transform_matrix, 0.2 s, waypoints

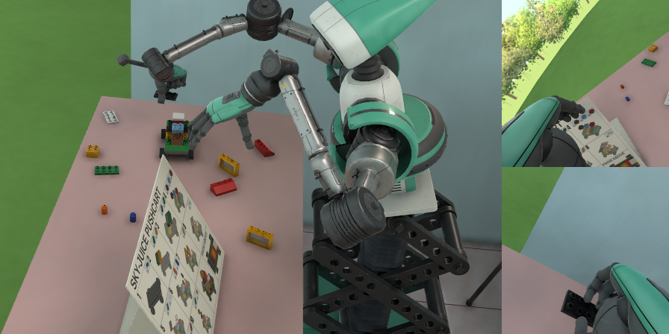R 607 -287 102, -4 -18 -98, -19 -96 19, 15, tips 17 22 107, 18 58 108, 6 44 66, -10 42 58, -22 41 53. L 416 269 322, 0 0 -100, -100 0 0, 96, tips 15 12 123, 21 -106 124, 4 -106 125, -12 -107 122, -28 -104 102. Base. Camera 350 1708 1251, 0 -82 -57, -100 -6 8
right matrix: 0.982 -0.188 -0.037 0.607 -0.191 -0.964 -0.185 -0.287 -0.001 0.189 -0.982 0.102; gripper: 0.015; thumb: 0.017 0.022 0.107; index: 0.018 0.058 0.108; middle: 0.006 0.044 0.066; ring: -0.010 0.042 0.058; little: -0.022 0.041 0.053
left matrix: 0.000 -1.000 -0.001 0.416 -1.000 0.000 0.000 0.269 0.000 0.001 -1.000 0.322; gripper: 0.096; thumb: 0.015 0.012 0.123; index: 0.021 -0.106 0.124; middle: 0.004 -0.106 0.125; ring: -0.012 -0.107 0.122; little: -0.028 -0.104 0.102
base: 0.000 0.000 0.000

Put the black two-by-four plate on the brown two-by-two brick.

right matrix: 0.998 -0.065 -0.026 0.565 -0.067 -0.990 -0.123 -0.163 -0.018 0.124 -0.992 0.129; gripper: 0.000; thumb: 0.016 0.023 0.106; index: 0.019 0.054 0.106; ring: -0.011 0.042 0.058; little: -0.022 0.042 0.052
left matrix: 0.000 -1.000 0.000 0.416 -1.000 0.000 0.000 0.269 0.000 0.000 -1.000 0.322
base: 0.000 -0.001 0.000
